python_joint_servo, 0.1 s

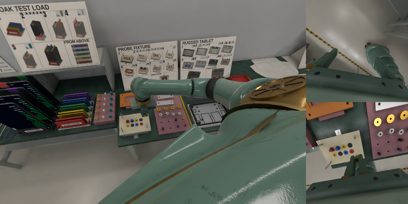R joints 38 42 -58 106 87 -111 117, 391 -219 113, 0 0 -100, -48 -88 0, 10. L joints -1 104 -19 116 113 -74 45, 322 471 254, 0 0 -100, 0 -100 0, 110. Torso joints 426. Base. Head -38 53. Camera 97 -45 679, 47 -37 -80, -62 -79 0
right.servo_j([0.666, 0.732, -1.008, 1.849, 1.512, -1.933, 2.034])
right.gripper.move(0.010)
left.servo_j([-0.026, 1.807, -0.330, 2.026, 1.969, -1.291, 0.778])
left.gripper.move(0.110)
torso.move(0.426)
base.move(0.000, 0.000, 0.000)
head.move(-0.664, 0.933)

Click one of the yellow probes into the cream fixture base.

right.servo_j([0.711, 0.586, -1.024, 1.659, 1.448, -1.903, 1.971])
right.gripper.move(0.000)
left.servo_j([-0.024, 1.808, -0.332, 2.026, 1.970, -1.289, 0.777])
head.move(-0.662, 0.933)
